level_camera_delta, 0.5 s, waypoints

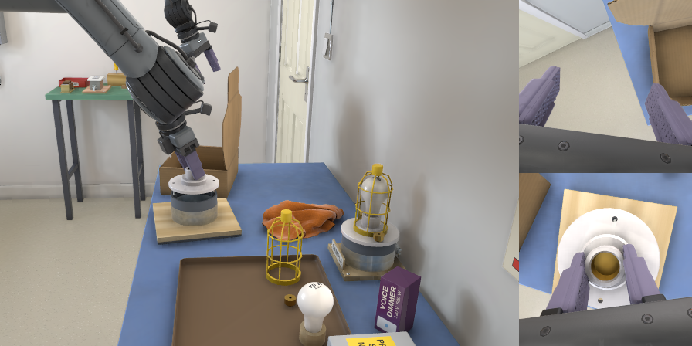R -150 405 1094, 32 92 21, 56 0 -83, 39. L -160 241 1553, 42 90 13, -39 31 -87, 94. Base. Camera 549, 1 35 94, 100 -3 0

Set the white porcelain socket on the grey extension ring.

R501509499501500500490 L500500500 B500500500
